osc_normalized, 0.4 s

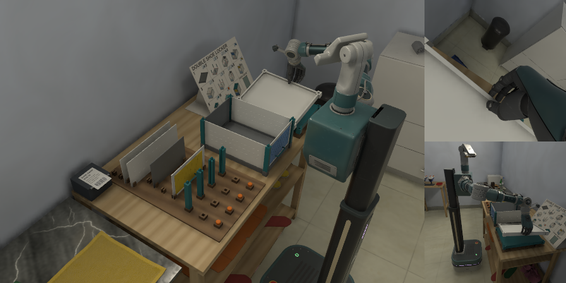R 522 -536 930, -1 20 -98, 9 -98 -20, 6, tips 18 41 124, 22 63 127, 3 62 125, -12 57 121, -27 59 109. Base. Camera -305 1093 2010, 49 -59 -64, -77 -64 0

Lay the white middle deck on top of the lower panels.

[-0.024, 0.188, 0.305, -0.381, -0.034, -0.002, 1.00, -0.016, 0.000, 0.001, 0.000, 0.000, 0.000, 0.003, -0.031, -0.018, -0.008, 0.015, -0.002, 0.000, 0.000, 0.000, 0.000, 0.000, 0.000]
